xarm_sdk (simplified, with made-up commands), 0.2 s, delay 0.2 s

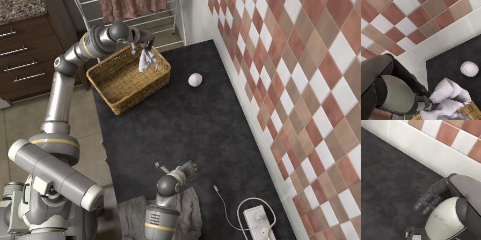R 730 86 182, -15 35 -92, 92 38 0, 23, tips 13 21 104, 18 56 105, 3 58 105, -11 59 102, -23 60 92. L 637 555 341, -1 1 -100, -84 -54 0, 0, tips 12 -33 106, 15 -43 106, 4 -41 106, -11 -38 102, -23 -40 92. Camera 708 -334 1529, 2 42 -91, 99 -10 -2
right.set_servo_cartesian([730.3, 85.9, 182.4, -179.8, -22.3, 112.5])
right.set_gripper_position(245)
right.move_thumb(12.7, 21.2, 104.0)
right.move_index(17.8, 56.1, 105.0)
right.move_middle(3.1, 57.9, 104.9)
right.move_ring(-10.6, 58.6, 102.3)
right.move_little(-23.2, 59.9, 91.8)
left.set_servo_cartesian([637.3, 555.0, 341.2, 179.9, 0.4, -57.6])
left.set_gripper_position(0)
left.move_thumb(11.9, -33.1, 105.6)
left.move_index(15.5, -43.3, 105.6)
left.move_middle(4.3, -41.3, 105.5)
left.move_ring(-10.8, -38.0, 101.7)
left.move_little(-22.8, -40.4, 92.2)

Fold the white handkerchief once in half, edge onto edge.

right.set_servo_cartesian([738.2, 109.9, 214.3, -179.6, -37.4, 112.7])
right.set_gripper_position(255)
right.move_thumb(13.0, 20.6, 104.6)
right.move_index(17.8, 57.9, 105.0)
right.move_middle(3.1, 57.4, 105.9)
right.move_ring(-10.6, 58.4, 101.7)
right.move_little(-23.1, 59.7, 91.8)
left.set_servo_cartesian([672.0, 460.9, 345.6, 180.1, 0.3, -62.5])
left.set_gripper_position(2)
left.move_thumb(14.3, -55.8, 96.6)
left.move_index(16.2, -30.0, 100.6)
left.move_middle(3.8, -36.3, 103.3)
left.move_ring(-10.8, -38.7, 102.1)
left.move_little(-22.9, -41.2, 92.1)
